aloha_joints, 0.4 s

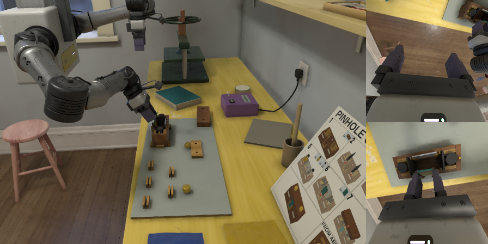R joints 72 62 -94 135 41 -77 83, 431 -251 103, 49 -2 -87, -5 -100 0, 27. L joints 99 17 -79 111 103 -99 97, 395 -10 322, 0 0 -100, 0 -100 0, 94. Torso joints 293. Base. Camera 507 -1302 607, 4 89 -46, 100 -6 -3
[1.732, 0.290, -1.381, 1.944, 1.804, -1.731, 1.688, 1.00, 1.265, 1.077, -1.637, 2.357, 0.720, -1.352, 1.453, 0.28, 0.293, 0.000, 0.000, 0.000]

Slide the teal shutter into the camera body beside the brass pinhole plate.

[1.732, 0.291, -1.381, 1.947, 1.805, -1.731, 1.689, 1.00, 1.253, 1.076, -1.640, 2.369, 0.706, -1.363, 1.474, 0.00, 0.293, 0.000, 0.000, 0.000]
